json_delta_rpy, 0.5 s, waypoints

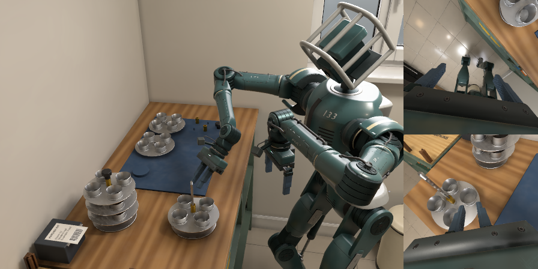R 529 -91 120, 68 18 -71, 26 -97 1, 27. L 329 126 235, 0 0 -100, 0 -100 0, 110. Base. Camera 839 1053 1021, -24 -83 -51, -95 30 -4

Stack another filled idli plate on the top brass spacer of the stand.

{"right": {"position": {"x": 11.4, "y": -122.9, "z": -1.4}, "rotation": {"roll": -0.4, "pitch": 0.6, "yaw": 0.0}}, "left": {"position": {"x": -0.1, "y": 0.0, "z": -0.2}}, "base": {"forward": 0.0, "left": -0.1, "turn_left": 0.0}}
